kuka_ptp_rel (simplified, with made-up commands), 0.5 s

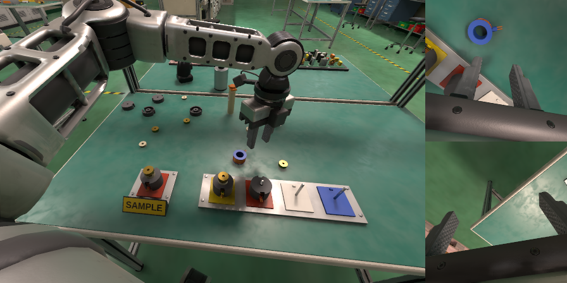R joints 41 107 -6 114 -61 116 -145, 250 -420 281, 0 1 -100, 20 98 1, 110. L joints 101 21 -101 90 101 -83 -60, 457 55 88, -1 0 -100, 79 -61 0, 39. Torso joints 324. Base. Head 24 45. Camera 115 33 400, 65 29 -70, 41 -91 0

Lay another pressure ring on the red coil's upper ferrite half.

R: PTP_REL {A1 0.31, A2 -0.01, A3 -0.29, A4 0.13, A5 -0.01, A6 -0.03, A7 0.04}
L: PTP_REL {A1 -6.21, A2 -8.54, A3 -0.39, A4 -35.18, A5 -0.26, A6 -1.44, A7 9.89}
